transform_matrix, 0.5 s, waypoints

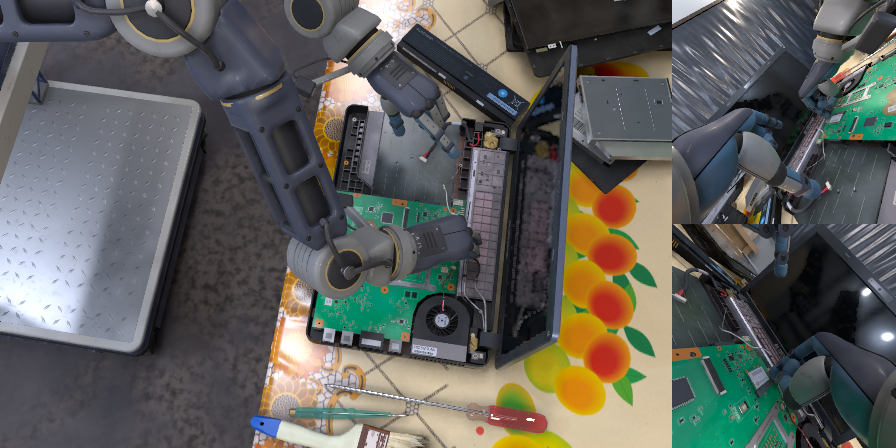R 876 -168 30, 37 18 -91, 83 38 41, 0, tips 17 37 67, 17 35 102, 5 37 62, -8 34 56. L 815 -54 82, 44 -30 -85, -70 47 -53, 61, tips 13 10 103, 13 -89 104, 5 -37 62, -9 -34 56. Camera 790 -483 936, -8 33 -94, 99 16 -2
right matrix: -0.419 0.827 0.374 0.876 0.908 0.379 0.179 -0.168 0.006 0.415 -0.910 0.030; gripper: 0.000; thumb: 0.017 0.037 0.067; index: 0.017 0.035 0.102; middle: 0.005 0.037 0.062; ring: -0.008 0.034 0.056
left matrix: -0.558 -0.704 0.440 0.815 -0.830 0.472 -0.297 -0.054 0.001 -0.531 -0.847 0.082; gripper: 0.061; thumb: 0.013 0.010 0.103; index: 0.013 -0.089 0.104; middle: 0.005 -0.037 0.062; ring: -0.009 -0.034 0.056

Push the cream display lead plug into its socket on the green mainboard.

right matrix: -0.425 0.827 0.367 0.874 0.905 0.387 0.177 -0.168 0.005 0.407 -0.913 0.024; index: 0.018 0.025 0.098; middle: 0.005 0.036 0.063; ring: -0.009 0.034 0.056
left matrix: -0.563 -0.700 0.440 0.814 -0.827 0.478 -0.297 -0.054 -0.002 -0.531 -0.847 0.083; gripper: 0.060
